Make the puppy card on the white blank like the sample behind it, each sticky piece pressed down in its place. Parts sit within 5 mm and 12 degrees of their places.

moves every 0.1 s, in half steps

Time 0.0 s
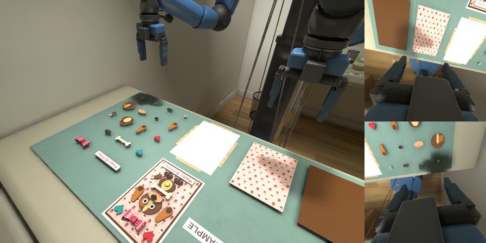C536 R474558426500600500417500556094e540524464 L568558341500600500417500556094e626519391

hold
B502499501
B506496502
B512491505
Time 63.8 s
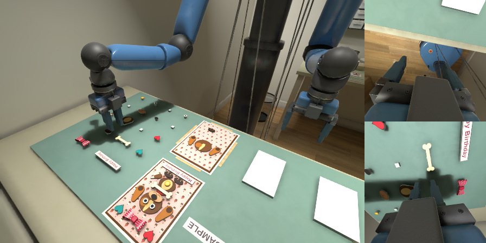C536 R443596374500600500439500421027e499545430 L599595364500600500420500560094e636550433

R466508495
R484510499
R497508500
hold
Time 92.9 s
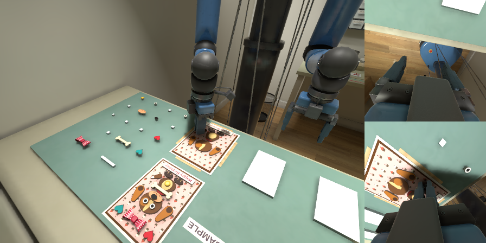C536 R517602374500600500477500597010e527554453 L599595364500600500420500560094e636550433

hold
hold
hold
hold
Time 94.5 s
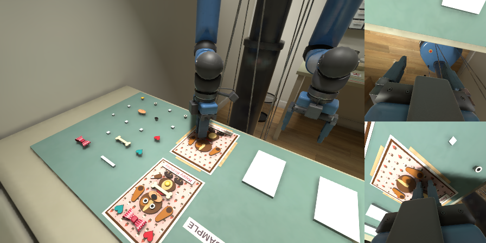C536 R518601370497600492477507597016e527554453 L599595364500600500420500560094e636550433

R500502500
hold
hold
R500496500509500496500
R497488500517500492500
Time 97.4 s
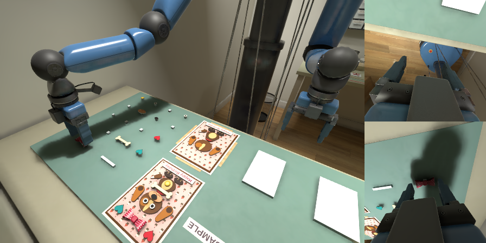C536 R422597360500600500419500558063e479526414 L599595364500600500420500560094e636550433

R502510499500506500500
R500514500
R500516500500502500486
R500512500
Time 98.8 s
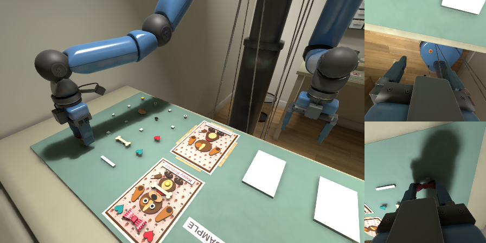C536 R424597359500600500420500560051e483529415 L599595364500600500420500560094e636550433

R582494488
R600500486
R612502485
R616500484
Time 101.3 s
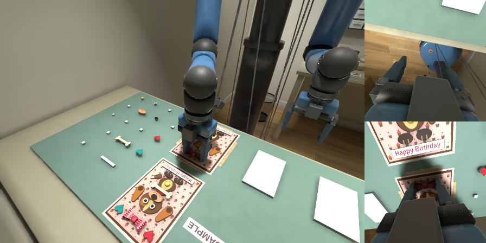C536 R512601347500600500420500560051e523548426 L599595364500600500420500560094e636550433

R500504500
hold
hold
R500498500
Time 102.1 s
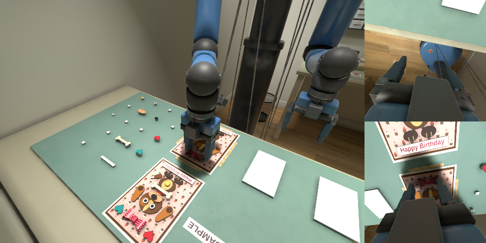C536 R514599346502600500420501560057e523548425 L599595364500600500420500560094e636550433

R545494486500500487500
R534498489501500492500
R518502494499500496500
R506506498
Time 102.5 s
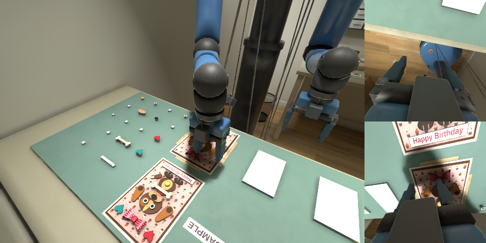C536 R522599343508600500420507560057e524547423 L599595363500600500420500560094e636550433

R501506502
R498504501
hold
hold
R500498500502500509500
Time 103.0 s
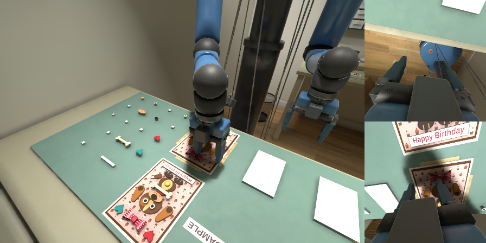C536 R522599344508600500420507560057e524547423 L599595364500600500420500560094e636550433

R498494501501500517500
R492486506500490513500
R481484512501478504475
R468486517500466500500
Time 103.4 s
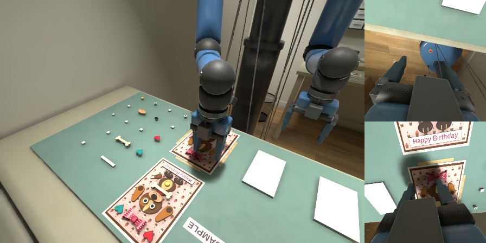C536 R520597345500600501415500553057e525547424 L599595364500600500420500560094e636550433

R457492523499454498500
R448496527500442500500
R442500529500434500500
R439500532500432500500
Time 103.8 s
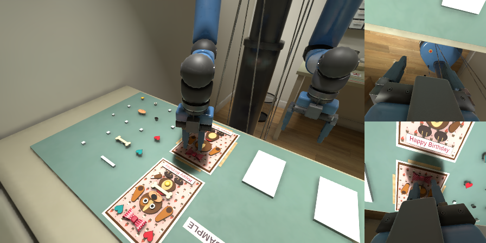C536 R508596350500600500401500513032e522549428 L599595364500600500420500560094e636550433

R440500533500432500500
R440500533501432502500
R440500533501432502500
R440500533500432500500
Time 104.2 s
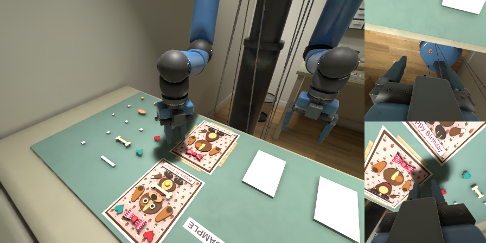C536 R495596358500600500407500463032e519550433 L599595364500600500420500560094e636550433

R440500531500432500500
R449502526500440500500
R459506522500452500500
R471508515500468503500
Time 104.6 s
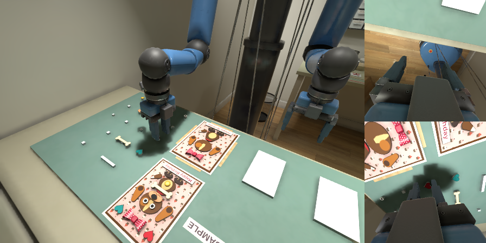C536 R485596363501600500430500429032e516551435 L599595364500600500420500560094e636550433

R484508509500480503500
R494508505500490500500
R498508501
hold
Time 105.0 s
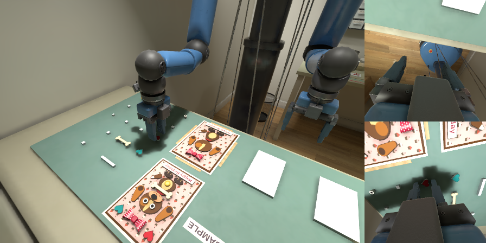C536 R481598365500600500440500420032e516551436 L599595364500600500420500560094e636550433

hold
hold
R501504502
R501510502
R502512499
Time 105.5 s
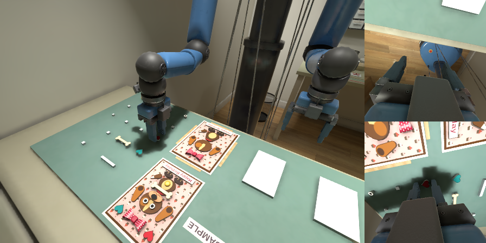C536 R481600365500600500440500420032e516551437 L599595364500600500420500560094e636550433

R502510499
hold
hold
R500500500500500500485
hold
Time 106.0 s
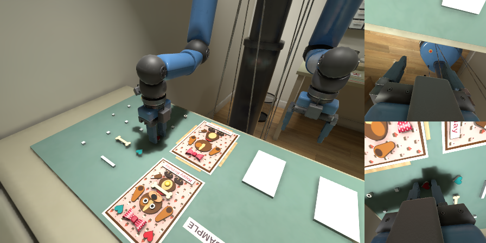C536 R482601365500600500440500420032e516551437 L599595364500600500420500560094e636550433

hold
hold
hold
hold
R498498501500500500495
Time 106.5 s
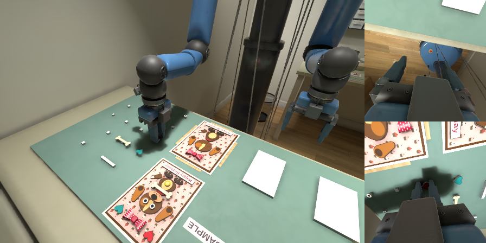C536 R482601365500600500440500420020e516551437 L599595364500600500420500560094e636550433

R498492501
R502486499
R514478492
R529472483
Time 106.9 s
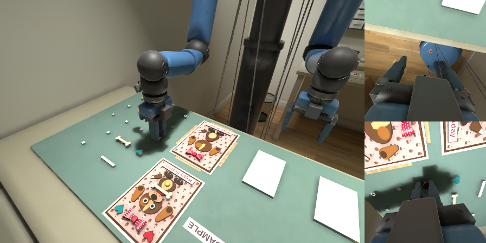C536 R484597364500600500440500420020e517551436 L599595364500600500420500560094e636550433

R547480469
R562494460
R577500449
R585500443
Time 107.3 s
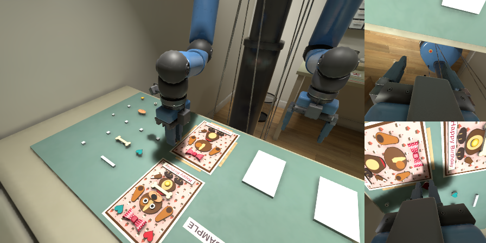C536 R496596356500600500440500420020e519550431 L599595364500600500420500560094e636550433

R589500442
R588498443
R576500452
R561504461
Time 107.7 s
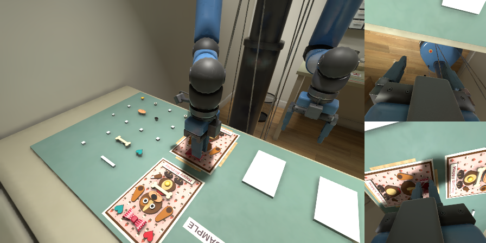C536 R516596342500600500440500420020e523547422 L599595364500600500420500560094e636550433

R542508473
R525510483
R511510494
R502508499
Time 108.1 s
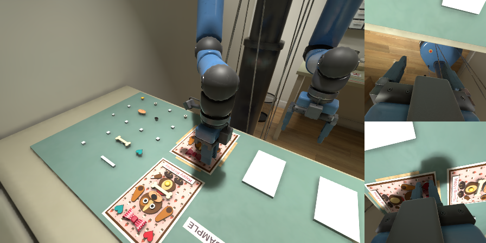C536 R521598339500600500440500420020e525545419 L599595364500600500420500560094e636550433

hold
R500502500
hold
hold
R498508501
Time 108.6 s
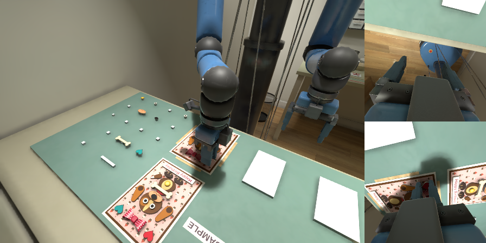C536 R521599339500600500440500420020e525545419 L599595364500600500420500560094e636550433

R498516501
R500514500
R500510500500500500510
R500504500500498500506
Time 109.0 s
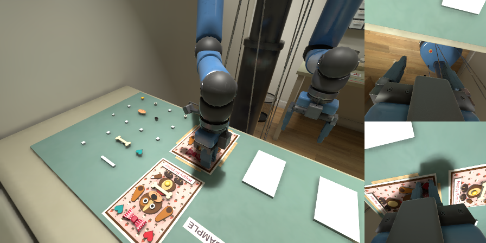C536 R521602339500600500440500420020e525545419 L599595364500600500420500560094e636550433

hold
hold
hold
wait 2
R500494500
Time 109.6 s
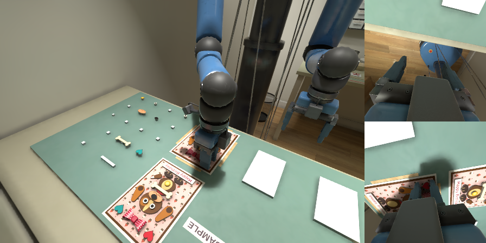C536 R521602339500600500440500420026e525545419 L599595364500600500420500560094e636550433

R504488502
R516490508501500494500
R527494512504500489500
R527496512504500489500
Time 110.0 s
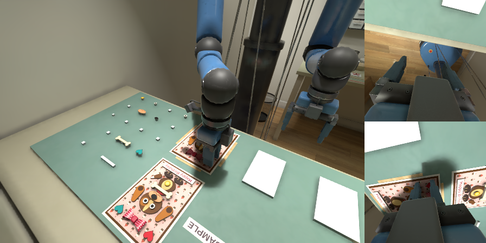C536 R524600341504600501441504420026e526545420 L599595364500600500420500560094e636550433

R522498509501500492500
R514504505
R504506502502500499500
R500506500
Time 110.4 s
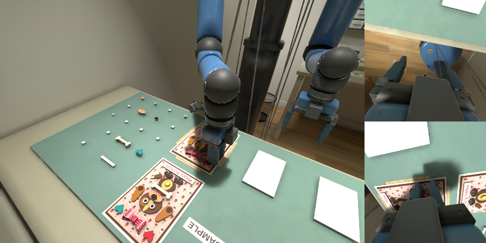C536 R527601342508600502441507420026e526546420 L599595364500600500420500560094e636550433

hold
R500502500
hold
hold
R500496500496500508500
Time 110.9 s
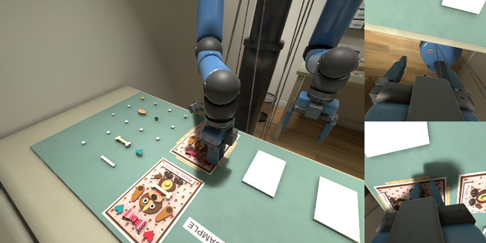C536 R527601342507600502441506420026e526546420 L599595364500600500420500560094e636550433

R496490501495500516500
R480478503497500512500
R461470505498500504506
R433478508
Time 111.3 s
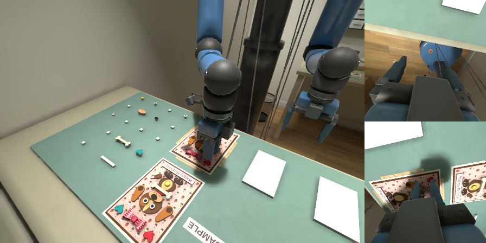C536 R521596343500600500440500420027e526547422 L599595364500600500420500560094e636550433

R408492512
R388500515
R377502516
R369500517501502502500
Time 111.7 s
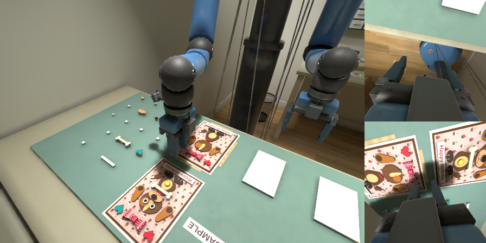C536 R495596346500600500440500420032e518546423 L599595364500600500420500560094e636550433

R371498516
R389500512
R412502510
R440506508
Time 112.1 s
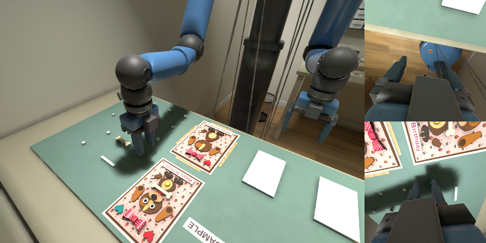C536 R473596349500600500440500420032e509544420 L599595364500600500420500560094e636550433

R464510505
R484510502
R496508501
R500504500
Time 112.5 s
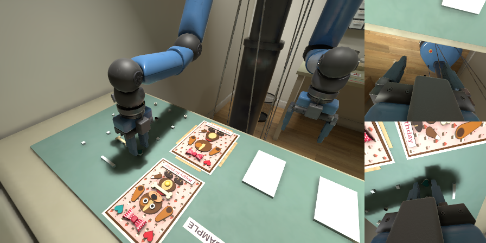C536 R469598349500600500440500420032e507543420 L599595364500600500420500560094e636550433

hold
hold
R502504499
R502510499
R500512500
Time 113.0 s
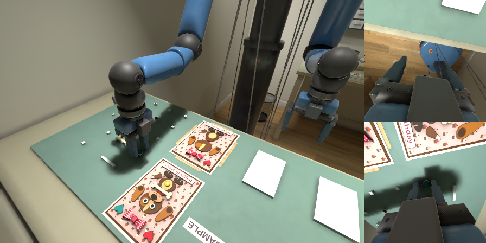C536 R470600349500600500440500420032e507543420 L599595364500600500420500560094e636550433

R501510502500500500485
hold
hold
R500500500
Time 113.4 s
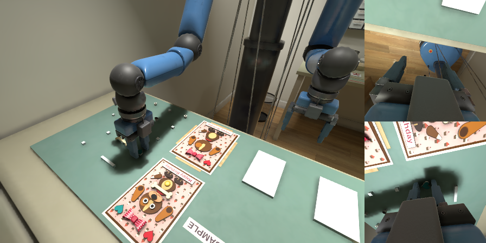C536 R470601349499600500440500420026e507543420 L599595364500600500420500560094e636550433

hold
hold
R500498500
R500494500500500500495
R503488500
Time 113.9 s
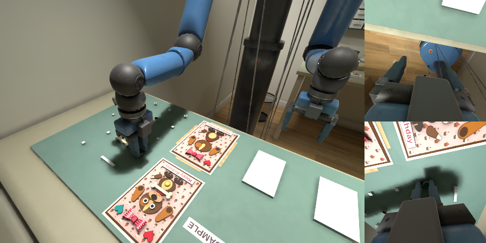C536 R470601349499600500440500420020e507543420 L599595364500600500420500560094e636550433

R522478503
R548472506
R577480512
R599492515
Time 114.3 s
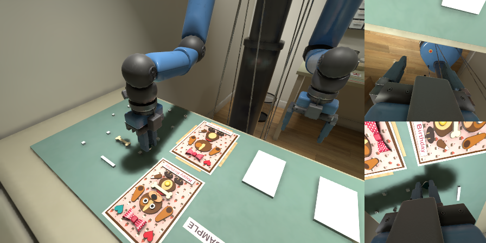C536 R480596350499600500440499420020e512546423 L599595364500600500420500560094e636550433

R605500516
R597502514
R570508509
R542514506
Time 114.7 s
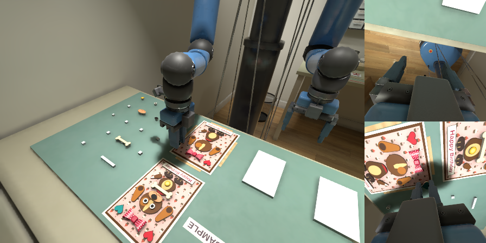C536 R500596353499600500440499420020e520549430 L599595364500600500420500560094e636550433

R517514502
R504510499499498498500
hold
hold
